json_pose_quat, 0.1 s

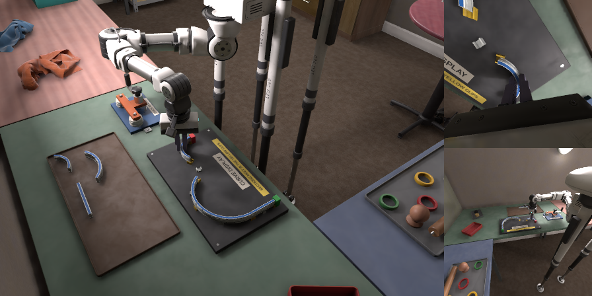R 553 186 42, 0 0 -100, 81 -58 0, 8. Base. Camera 971 872 809, -47 -55 -70, -77 64 1
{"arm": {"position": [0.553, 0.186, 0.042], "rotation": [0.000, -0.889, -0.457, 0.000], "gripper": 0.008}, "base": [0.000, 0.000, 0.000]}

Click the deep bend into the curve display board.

{"arm": {"position": [0.553, 0.185, 0.043], "gripper": 0.026}}
